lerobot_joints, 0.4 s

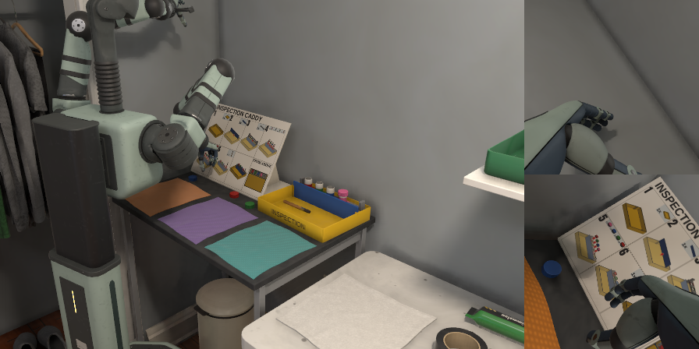R joints 125 -1 53 114 55 18 19, 470 -2 95, 3 1 -100, 100 4 3, 44, tips 12 11 105, 20 68 105, 6 68 105, -8 34 55. L joints 169 2 52 78 76 8 9, 546 139 630, 79 18 -58, -44 -49 -75, 80, tips 12 7 104, 18 -85 106, 3 -86 105, -11 -86 102. Torso joints 734. Base. Camera -872 -1075 757, 79 49 -38, 53 -85 0
{"right_j1.pos": 125.3, "right_j2.pos": -1.5, "right_j3.pos": 52.7, "right_j4.pos": 114.3, "right_j5.pos": 55.0, "right_j6.pos": 18.5, "right_j7.pos": 19.5, "right_grip.pos": 54, "right_thumb_x.pos": 12.3, "right_thumb_y.pos": 11.4, "right_thumb_z.pos": 104.8, "right_index_x.pos": 20.3, "right_index_y.pos": 67.6, "right_index_z.pos": 105.2, "right_middle_x.pos": 5.8, "right_middle_y.pos": 67.5, "right_middle_z.pos": 105.5, "right_ring_x.pos": -8.4, "right_ring_y.pos": 33.8, "right_ring_z.pos": 55.0, "left_j1.pos": 168.7, "left_j2.pos": 2.0, "left_j3.pos": 51.5, "left_j4.pos": 77.5, "left_j5.pos": 76.1, "left_j6.pos": 7.7, "left_j7.pos": 9.2, "left_grip.pos": 99, "left_thumb_x.pos": 12.4, "left_thumb_y.pos": 6.8, "left_thumb_z.pos": 104.0, "left_index_x.pos": 17.8, "left_index_y.pos": -85.2, "left_index_z.pos": 105.6, "left_middle_x.pos": 3.2, "left_middle_y.pos": -85.9, "left_middle_z.pos": 105.0, "left_ring_x.pos": -10.8, "left_ring_y.pos": -86.4, "left_ring_z.pos": 102.0, "t1.pos": 733.7, "forward.pos": 0.0, "left.pos": 0.0, "turn_left.pos": 0.0}

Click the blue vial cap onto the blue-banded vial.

{"right_j1.pos": 120.2, "right_j2.pos": -12.1, "right_j3.pos": 54.4, "right_j4.pos": 98.8, "right_j5.pos": 55.9, "right_j6.pos": 14.1, "right_j7.pos": 17.9, "right_grip.pos": 54, "right_thumb_x.pos": 12.4, "right_thumb_y.pos": 11.8, "right_thumb_z.pos": 104.7, "right_index_x.pos": 20.2, "right_index_y.pos": 67.0, "right_index_z.pos": 105.2, "right_middle_x.pos": 5.7, "right_middle_y.pos": 67.0, "right_middle_z.pos": 105.4, "right_ring_x.pos": -8.4, "right_ring_y.pos": 33.8, "right_ring_z.pos": 55.1, "left_j1.pos": 168.7, "left_j2.pos": 2.1, "left_j3.pos": 51.5, "left_j4.pos": 77.7, "left_j5.pos": 76.1, "left_j6.pos": 7.8, "left_j7.pos": 9.3, "left_grip.pos": 99, "left_thumb_x.pos": 12.4, "left_thumb_y.pos": 6.6, "left_thumb_z.pos": 104.0, "left_index_x.pos": 17.8, "left_index_y.pos": -85.3, "left_index_z.pos": 104.8, "left_middle_x.pos": 3.3, "left_middle_y.pos": -86.1, "left_middle_z.pos": 104.9, "left_ring_x.pos": -10.9, "left_ring_y.pos": -86.5, "left_ring_z.pos": 101.9, "t1.pos": 734.3, "forward.pos": 0.0, "left.pos": 0.1, "turn_left.pos": 0.0}
